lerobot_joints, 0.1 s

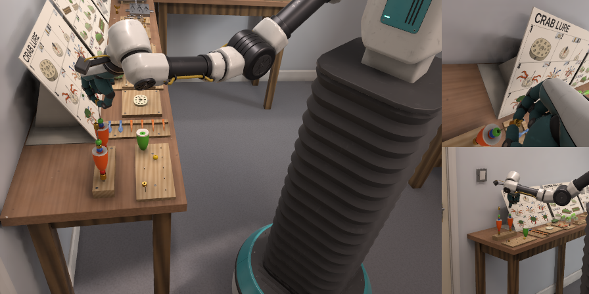R joints 43 13 58 -27 -92 73, 565 -456 181, 0 -1 -100, 10 -100 1, 0, tips 21 36 106, 19 56 108, 7 45 63, -10 42 56, -22 41 51. Torso joints 449. Base. Camera 949 247 691, -61 -49 -62, -69 72 10
{"j1.pos": 43.2, "j2.pos": 13.3, "j3.pos": 58.1, "j4.pos": -26.8, "j5.pos": -91.8, "j6.pos": 72.7, "grip.pos": 0, "thumb_x.pos": 20.5, "thumb_y.pos": 35.6, "thumb_z.pos": 105.8, "index_x.pos": 18.5, "index_y.pos": 56.5, "index_z.pos": 107.7, "middle_x.pos": 6.7, "middle_y.pos": 44.7, "middle_z.pos": 62.7, "ring_x.pos": -10.0, "ring_y.pos": 42.2, "ring_z.pos": 56.2, "little_x.pos": -21.6, "little_y.pos": 41.2, "little_z.pos": 51.1, "t1.pos": 449.2, "forward.pos": 0.0, "left.pos": 0.0, "turn_left.pos": 0.0}

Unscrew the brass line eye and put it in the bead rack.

{"j1.pos": 41.7, "j2.pos": 13.8, "j3.pos": 61.0, "j4.pos": -25.4, "j5.pos": -90.8, "j6.pos": 69.0, "grip.pos": 0, "thumb_x.pos": 20.2, "thumb_y.pos": 53.3, "thumb_z.pos": 94.5, "index_x.pos": 22.5, "index_y.pos": 38.6, "index_z.pos": 95.2, "middle_x.pos": 6.7, "middle_y.pos": 44.7, "middle_z.pos": 62.6, "ring_x.pos": -10.6, "ring_y.pos": 41.8, "ring_z.pos": 56.6, "little_x.pos": -20.8, "little_y.pos": 40.4, "little_z.pos": 51.7, "t1.pos": 449.2, "forward.pos": 0.2, "left.pos": 0.1, "turn_left.pos": 0.0}
